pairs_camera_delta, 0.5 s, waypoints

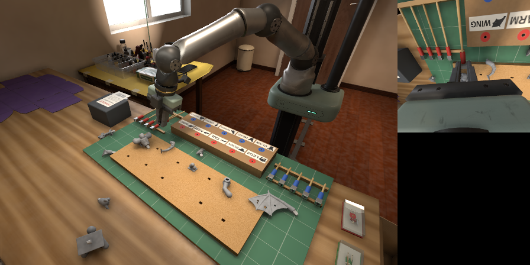R -130 -38 726, -21 75 63, 77 52 -36, 13. Base. Camera 491, 0 -79 -61

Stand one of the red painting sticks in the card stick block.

position x=+96 y=-26 z=-88 rotation rx=-28.6 ry=-8.6 rz=+11.7 grip=-13 | base forward=+0 left=+0 turn_left=+0.0
